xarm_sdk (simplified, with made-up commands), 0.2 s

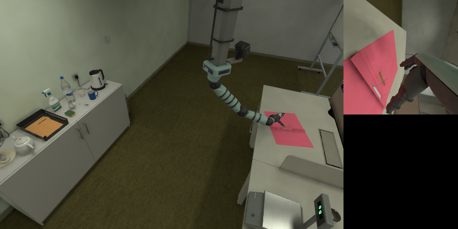R 646 -345 96, 70 -38 -60, 53 85 8, 96, tips 15 -12 123, 26 105 124, 5 106 125, -16 106 122, -40 102 103. Base. Camera -945 -1143 1386, 32 69 -65, 91 -42 0
arm.set_servo_cartesian([646.0, -345.4, 96.3, 172.7, 52.9, 142.3])
arm.set_gripper_position(850)
arm.move_thumb(15.0, -12.0, 123.1)
arm.move_index(25.9, 105.4, 124.4)
arm.move_middle(5.0, 106.3, 125.3)
arm.move_ring(-16.1, 106.2, 121.7)
arm.move_little(-39.7, 102.0, 103.2)
base.move(0.0, 0.0, 0.0)

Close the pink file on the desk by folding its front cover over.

arm.set_servo_cartesian([646.0, -345.4, 78.3, 172.7, 52.9, 142.3])
base.move(0.0, 0.1, 0.0)
